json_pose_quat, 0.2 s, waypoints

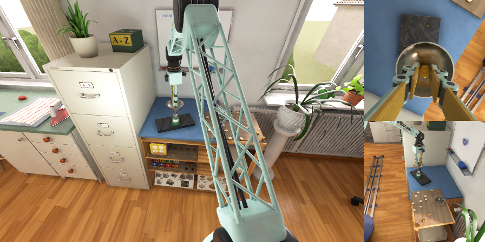R 906 -317 229, 0 0 -100, -95 30 0, 24. Base. Camera 53 164 817, 67 -42 -62, -54 -84 0
{"arm": {"position": [0.906, -0.317, 0.229], "rotation": [0.001, 0.592, -0.806, 0.000], "gripper": 0.024}, "base": [0.000, 0.000, 0.000]}

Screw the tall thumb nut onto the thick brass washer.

{"arm": {"position": [0.906, -0.317, 0.227], "gripper": 0.013}}
